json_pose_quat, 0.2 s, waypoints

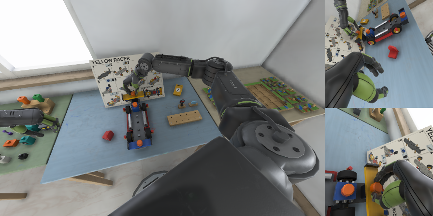R 581 -142 136, -1 0 -100, 72 69 -1, 21, tips 15 30 124, 24 66 125, 6 66 125, -9 41 57, -21 41 52. L 504 252 179, 0 1 -100, -2 100 1, 33, tips 16 -23 124, 24 -70 126, 6 -71 125, -10 -41 66, -21 -39 59. Base. Camera 88 -39 588, 53 -33 -78, -53 -85 0
{"right": {"position": [0.581, -0.142, 0.136], "rotation": [0.003, -0.392, -0.920, 0.003], "gripper": 0.021, "thumb": [0.015, 0.030, 0.124], "index": [0.024, 0.066, 0.125], "middle": [0.006, 0.066, 0.125], "ring": [-0.009, 0.041, 0.057], "little": [-0.021, 0.041, 0.052]}, "left": {"position": [0.504, 0.252, 0.179], "rotation": [0.000, -0.010, 1.000, 0.003], "gripper": 0.033, "thumb": [0.016, -0.023, 0.124], "index": [0.024, -0.070, 0.126], "middle": [0.006, -0.071, 0.125], "ring": [-0.010, -0.041, 0.066], "little": [-0.021, -0.039, 0.059]}, "base": [0.000, 0.000, 0.000]}

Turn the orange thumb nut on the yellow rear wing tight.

{"right": {"position": [0.581, -0.142, 0.135], "rotation": [0.004, -0.538, -0.843, 0.003], "gripper": 0.006, "thumb": [0.017, 0.042, 0.120], "index": [0.023, 0.059, 0.123], "middle": [0.006, 0.059, 0.122], "ring": [-0.010, 0.042, 0.056]}, "left": {"gripper": 0.032}}
